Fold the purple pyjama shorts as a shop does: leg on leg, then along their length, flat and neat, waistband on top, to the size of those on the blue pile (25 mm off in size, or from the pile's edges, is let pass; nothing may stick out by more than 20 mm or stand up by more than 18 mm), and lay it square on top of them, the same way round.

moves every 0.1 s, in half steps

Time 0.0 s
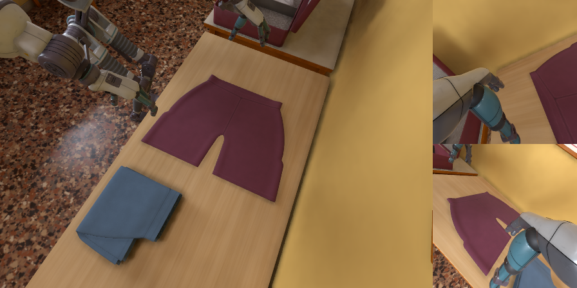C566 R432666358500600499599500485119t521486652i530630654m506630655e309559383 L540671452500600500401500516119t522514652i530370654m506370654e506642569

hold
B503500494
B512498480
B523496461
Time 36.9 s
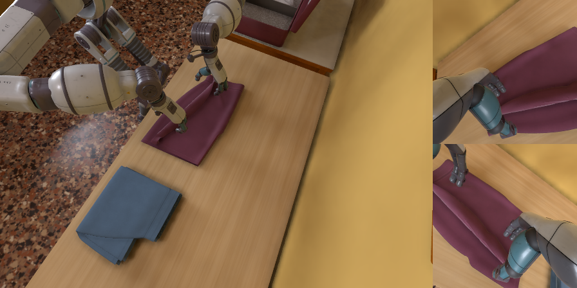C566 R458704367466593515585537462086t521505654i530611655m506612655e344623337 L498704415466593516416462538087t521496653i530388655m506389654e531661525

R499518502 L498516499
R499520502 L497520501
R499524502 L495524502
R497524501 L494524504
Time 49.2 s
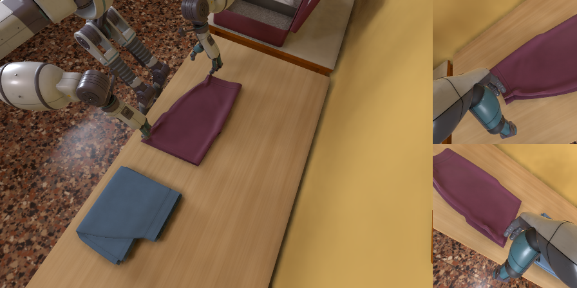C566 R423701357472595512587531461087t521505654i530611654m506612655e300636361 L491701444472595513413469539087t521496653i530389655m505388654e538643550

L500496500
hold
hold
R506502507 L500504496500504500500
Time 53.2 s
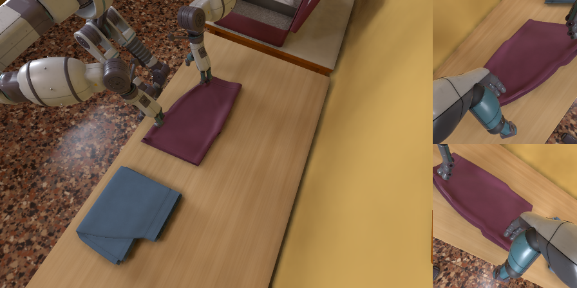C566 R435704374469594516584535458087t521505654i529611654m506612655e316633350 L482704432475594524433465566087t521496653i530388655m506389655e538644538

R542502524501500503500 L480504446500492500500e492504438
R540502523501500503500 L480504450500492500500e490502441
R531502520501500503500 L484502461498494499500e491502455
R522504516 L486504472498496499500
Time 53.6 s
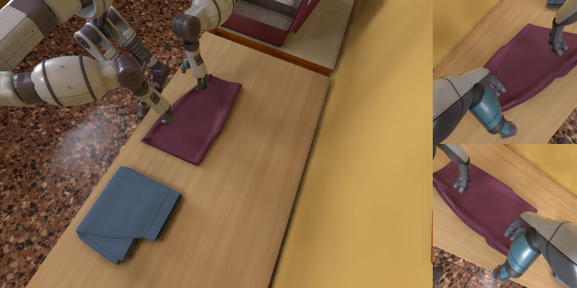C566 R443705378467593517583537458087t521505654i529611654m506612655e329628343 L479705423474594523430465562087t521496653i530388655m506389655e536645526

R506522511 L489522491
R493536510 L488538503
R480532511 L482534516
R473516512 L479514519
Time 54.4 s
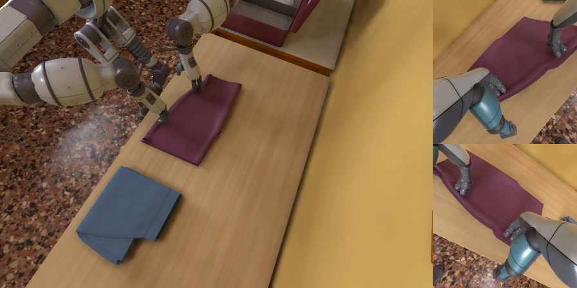C566 R436713383467593517583537458087t521505654i529611654m506612655e325630345 L471713427474594522429466562087t521496653i530388655m506389655e534651526

R489514506 L492514509
R494512504 L493514506
R497508503 Lm499500499
hold
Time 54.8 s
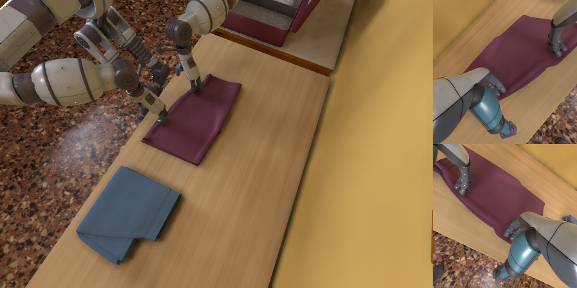C566 R435714383468593517583536458087t521505654i529611654m506612655e323630346 L471715428475594522429467562087t521496653i530388655m506389654e534652526

R498498499i501500500 L499498502
R500488500 L500488500m500499500
R503474499 L503474497
R505464498 L507464494
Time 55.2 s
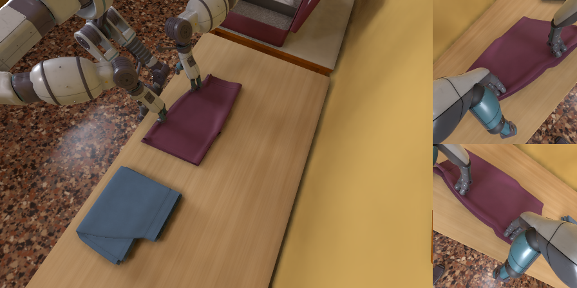C566 R435711383467593517583537458087t521505654i530611654m506612655e323631346 L471711428474594522429466562087t521496653i530388655m506388654e534651526

R510462496 L510462496
R517466496 L515468495e504474500
R524466495 L521466496
R531462494 L530460495
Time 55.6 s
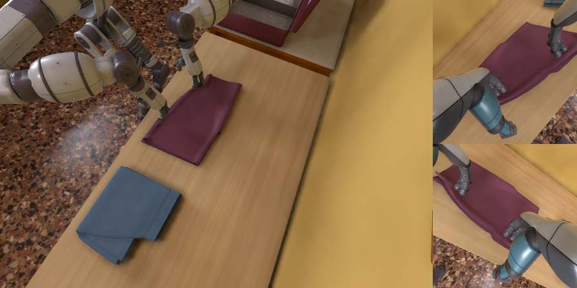C566 R439704382467593517583537458087t521505654i530611654m506612655e325630345 L474704427474594522429466562087t521496653i530388655m506388654e536646527

R539464495501490498500 L536464498496508498500
R547470496499480493500 L540474502493518495500
R554474497498474488500 L543480512492524494500
R555478499498472488500 L543482521492524494500
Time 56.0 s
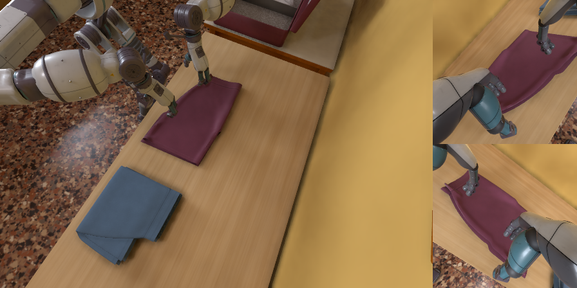C566 R448698381470595512590532470087t521505654i530611654m506612655e332627342 L483699428480596521437471572087t521496653i530388655m506388654e537642533

R554480501500472489500 L545484532489524495500e510484578
R554482501500472489500 L545486543489524495500e507484590
R555484504499474487500 L546488554489524495500e504488604
R557484505499474487500 L548488562491524496500e499492610
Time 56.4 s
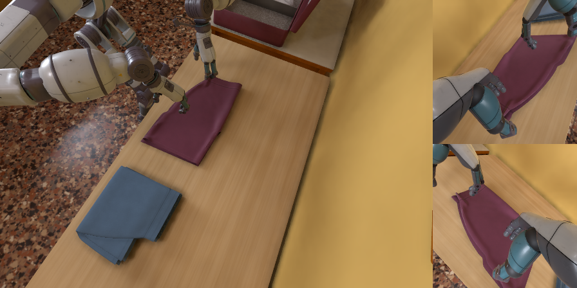C566 R460694381476597506596525488087t521505654i530611654m506612655e340623339 L492696437487598517449479583087t521496653i530388655m506388654e539639550

R557488509498472488500 L548490572491524496500e492494621
R561488509498472488500 L549490579490524493500e485492633
R563492511498474488500e549486488 L549494590490524493500e475490641
R562492513500474489500 L550494597491524496500e464488647
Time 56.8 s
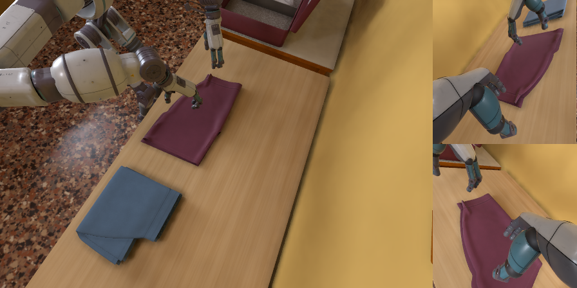C566 R473692383482598501598517506087t521505654i530611654m506612655e350619336 L502694453494599512464487592087t521496653i530388655m506388654e536637576

R557494513500474489500 L547496600493522497500e455488646
R555494513498476488500 L543496599493520497500e447488640
R549498512499480491500 L535500591493518497500e444490622
R541498511499484491500 L530498578494514498500e448488602
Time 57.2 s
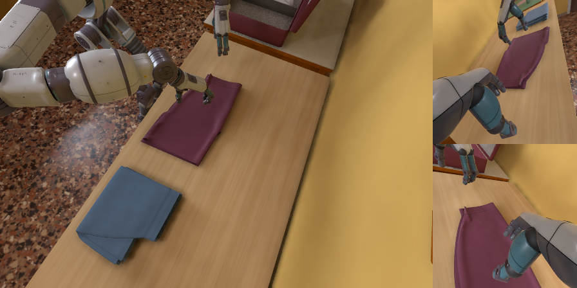C566 R484691386489599499597511522087t521505654i530611654m506612655e360616334 L510694472498600507477493597087t521496653i530388655m506388654e526635605

R532500507501488494500 L523502560496510498500e458490573
R523500503500492496500 L517500542498508499500
R512500503 L510500524
R504502502501498498500
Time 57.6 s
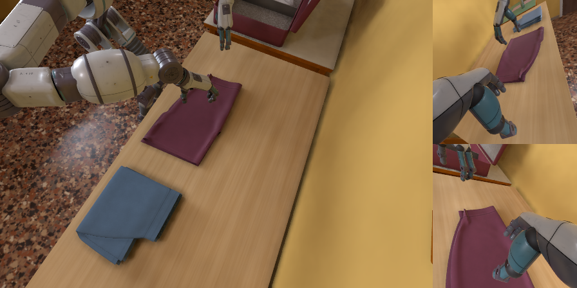C566 R488691387491600498596509527087t521505654i530611654m506612655e365615334 L513694479499600505482495598087t521496653i530388655m506388654e519634616

L500500500500500500500
hold
hold
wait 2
L501500503
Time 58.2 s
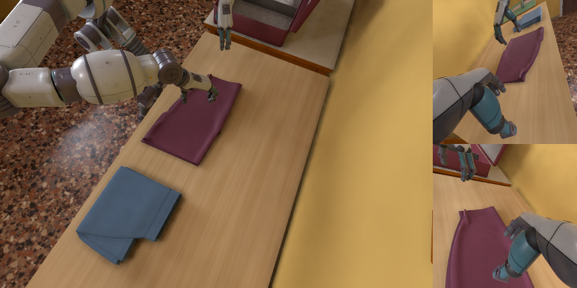C566 R488691387492600498596508528087t521505654i530611654m506612655e364615334 L513694479499600505481495598087t521496653i530388655m506388654e519634617

B500499500
L502500505 B500497500
L501500507 B500496500
L503500508 B500495500
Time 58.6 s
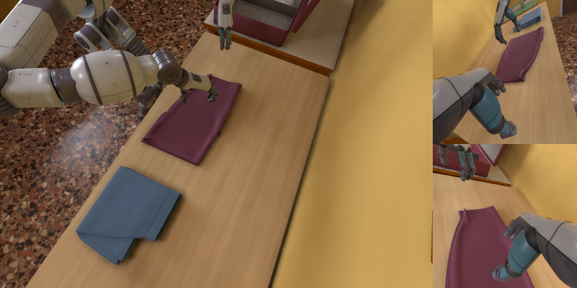C566 R487691386492600498596508528087t521505654i530611654m506612655e364615333 L513694480499600505481495598087t521496653i530388655m506388654e518633617

L504500510 B500494500
L505500513 B500493500
L506500516 B500492500
L506500516 B500491500
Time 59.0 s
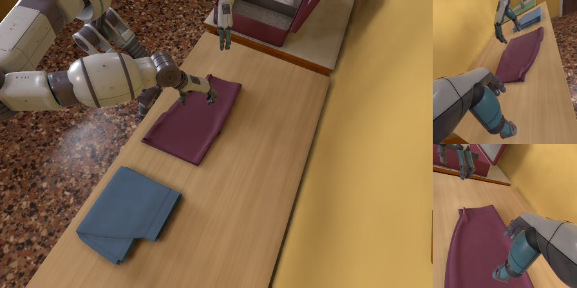C566 R486691384492600498596508528087t521505654i530611654m506612655e363615330 L513694480499600505482495598087t521496653i530388655m506388654e515633617

L507500518 B500490500
L507500518 B501489500
L508500521 B501488500
L510500524 B501488500
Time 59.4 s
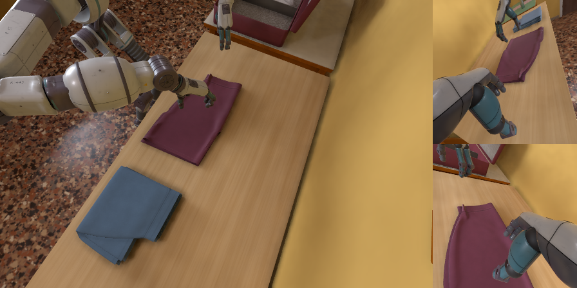C566 R485691380492600498596508528087t521505654i530611654m506612655e361615326 L513694479499600505481495598087t521496653i530388655m506388654e510633617

L511500526 B500487501
L510500528 B500486500
L512500529 B500485500
L510500528 B501484500
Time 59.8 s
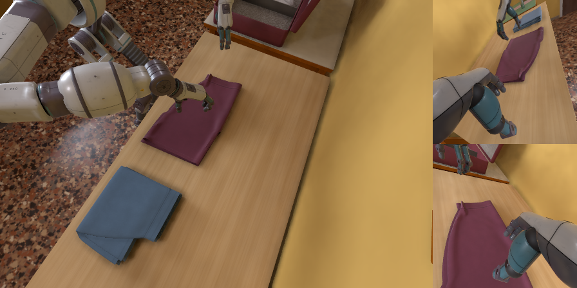C566 R483691375492600498596508528087t521505654i530611654m506612655e359615321 L513694480499600505481495598087t521496653i530388655m506388654e504632617

L512502529 B501484500
L514502530 B501483500
L515500532 B501483500
L512498533 B501483501
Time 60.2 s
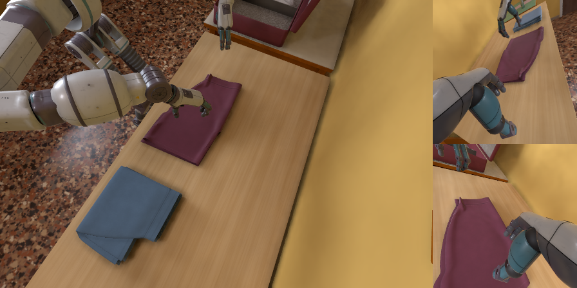C566 R480691368492600498596508528087t521505654i530611654m506612655e357615315 L513694480499600505482495598087t521496653i530388655m506388654e497631616

L512500533 B501482500
L514500534 B500482500
L516500535 B500482500
L514500534 B501482500
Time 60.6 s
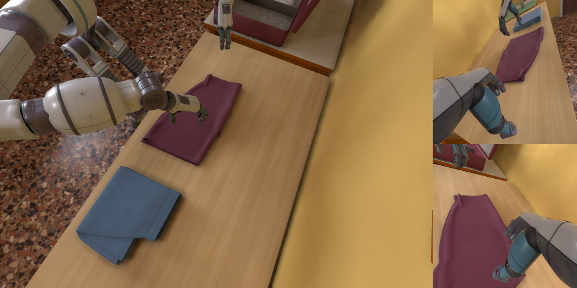C566 R478691362492600498596508528087t521505654i530611654m506612655e354615308 L513694480499600505481495598087t521496653i530388655m506388654e488630615

L513500536 B501481500
L514500534 B501481500
L515500532 B501481500
L514500534 B501482500
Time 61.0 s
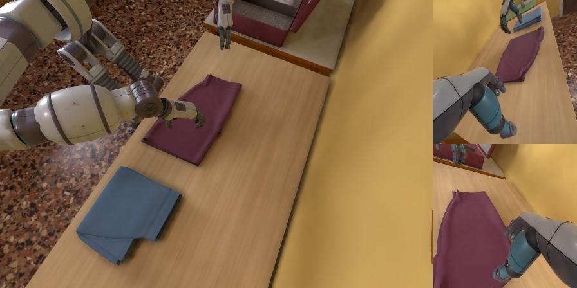C566 R475691355492600498596508528087t521505654i530611654m506612655e352615301 L513694480499600505481495598087t521496653i530388655m506388654e480629612

L514500534 B501482500
L514500534 B500482500
L514502534 B500482500
L513500531 B501483500
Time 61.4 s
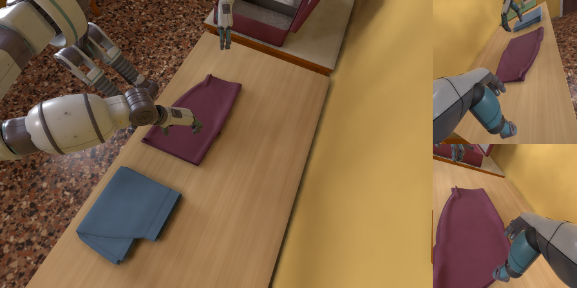C566 R472691348492600498596508528087t521505654i530611654m506612655e349615294 L513694480499600505481495598087t521496653i530388655m506388654e472627609

L511500531 B501483500
L513500531 B501484500
L514502530 B500484500
L512500529 B501485500
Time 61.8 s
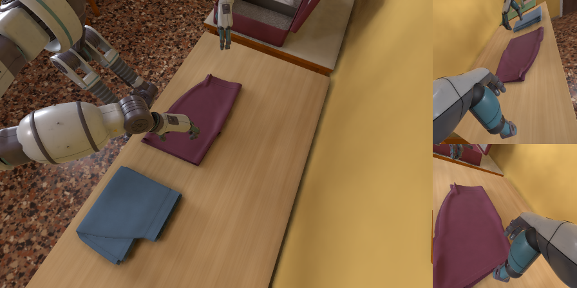C566 R470691342492600498596508528087t521505654i530611654m506612655e346615288 L513694480499600505481495598087t521496653i530388655m506388654e465626606

L510500528 B501485500
L509500525 B501486501
L510500524 B500487500
L508500523 B500488500
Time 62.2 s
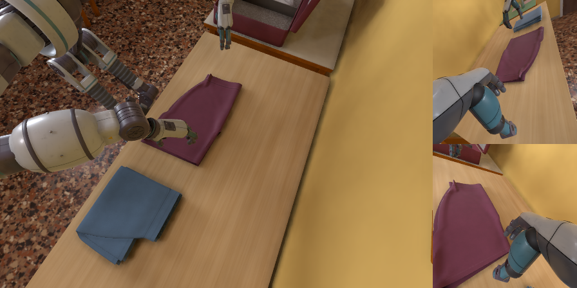C566 R468691336492600498596508528087t521505654i530611654m506612655e345615283 L513694480499600505481495598087t521496653i530388655m506388654e459625603

L508500521 B500489500
L509500519 B500490500
L508500517 B501491500
L506500516 B501492500
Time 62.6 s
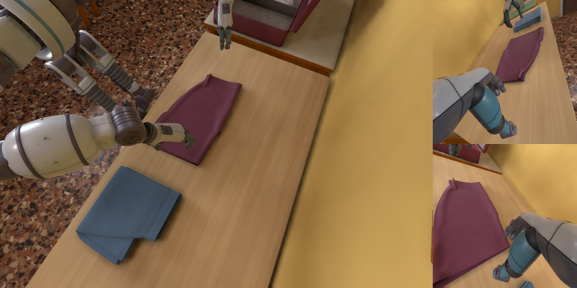C566 R466691333492600498596508528087t521505654i530611654m506612655e343615279 L513694480499600505481495598087t521496653i530388655m506388654e456625600

L505502515 B501493500
L505500513 B500494500
L502500510 B500494500
L503500508 B500495500
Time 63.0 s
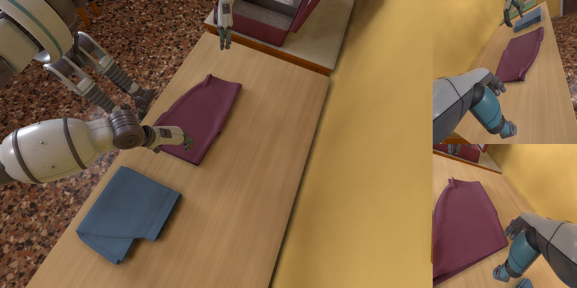C566 R465691330492600498596508528087t521505654i530611654m506612655e342615277 L513694480499600505481495598087t521496653i530388655m506388654e453624599

L502500505
B500498500
hold
hold
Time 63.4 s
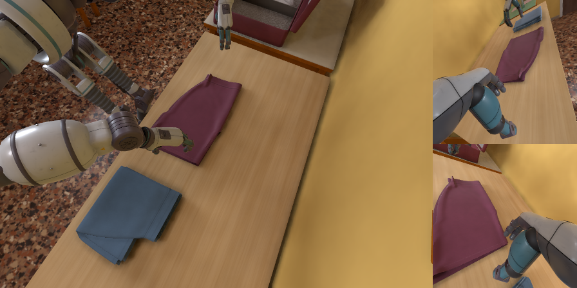C566 R465691329492600498596508528087t521505654i530611654m506612655e342615276 L513694480499600505481495598087t521496653i530388655m506388654e452624598

L500500500
hold
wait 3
R499500497
R498500495500502500500
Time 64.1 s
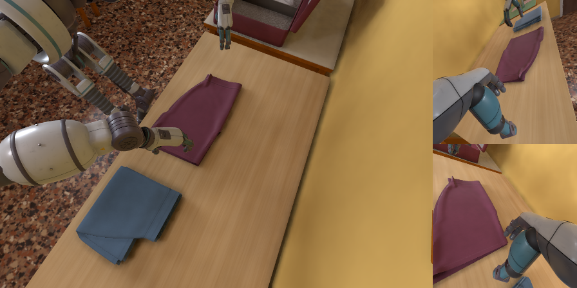C566 R465691329492600498596508528087t521505654i530611654m506612655e342615276 L513694480499600505481495598087t521496653i530388655m506388654e452624598

R497498492
R496498490500502500500
R495498487500504500500
R494500484
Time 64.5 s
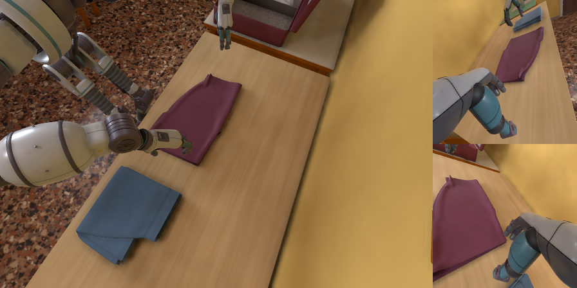C566 R464691327492600498596508525087t521505654i530611654m506612655e340615276 L513694480499600505481495598087t521496653i530388655m506388654e452624598

R494498484502504501500e486494503
R493498482502506501500e486494503
R492496479500506500500e483494504
R490498478500506500500e481500503
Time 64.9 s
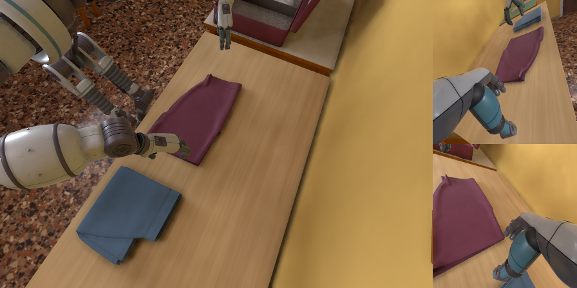C566 R462691323492600499597508522087t521505654i530611654m506612655e336614276 L513694480499600505481495598087t521496653i530388655m506388654e452624598

R488498477502506501500e479500504
R489498476502506501500e477502503
R487500475503508499500e473500506
R488498473503508499500
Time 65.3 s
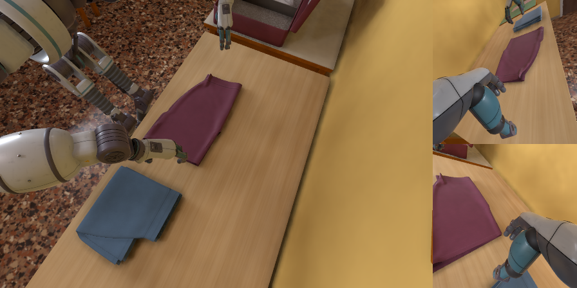C566 R460690318492600502598508517087t521505654i530611654m506612655e332615277 L513694480499600505481495598087t521496653i530388655m506388654e452624598

R485498474503508499500
R484500471504510502500
R484500471504510500500e471510507
R484500471504510500500e470508509
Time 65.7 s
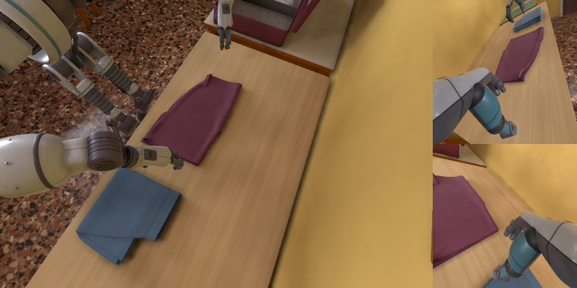C566 R457690312493600505599507511087t521505654i530611654m506612655e326617278 L513694480499600505481495598087t521496653i530388655m506388654e452624598

R483500473505510498500e470510509
R482504475507510499500e470516509
R484504476507510499500e471518507
R484506476507510499500e473520508
